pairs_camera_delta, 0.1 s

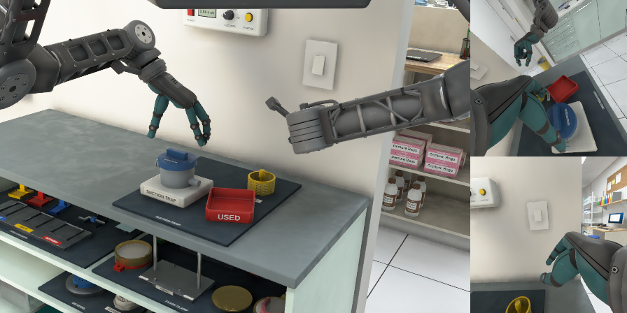R 137 -47 1155, -29 34 89, 71 -55 44, 10, tips 15 29 125, 15 65 126, 6 43 74, -10 40 66. L -128 -43 1186, -5 93 37, -97 -13 22, 96, tips 15 12 123, 21 -106 124, 4 -106 125, -13 -107 122. Base. Camera 1422, 4 -92 -38

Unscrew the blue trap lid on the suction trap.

R: position x=+0 y=+0 z=+0 grip=+1 thumb thumb_x=+0 thumb_y=+0 thumb_z=+0 index index_x=+0 index_y=+0 index_z=+0 middle middle_x=+0 middle_y=+0 middle_z=+0 ring ring_x=+0 ring_y=+0 ring_z=+0 | L: position x=-2 y=+23 z=+6
